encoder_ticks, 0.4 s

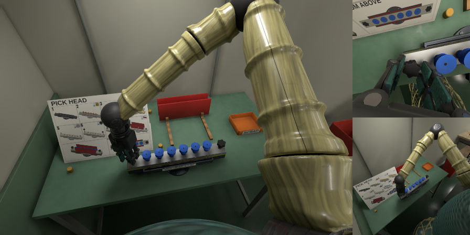R joints 118 22 51 123 100 55 128, 564 -1 973, 0 0 -100, -64 -77 0, 37. Torso joints 724. Base. Head -22 44. Camera 126 -31 1576, 67 -27 -69, -37 -93 0
3385,2303,2632,3443,3181,2669,3508,37,724,0,0,2048,1797,2549

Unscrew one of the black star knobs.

3385,2303,2632,3443,3181,2669,3508,0,724,0,0,2048,1798,2549
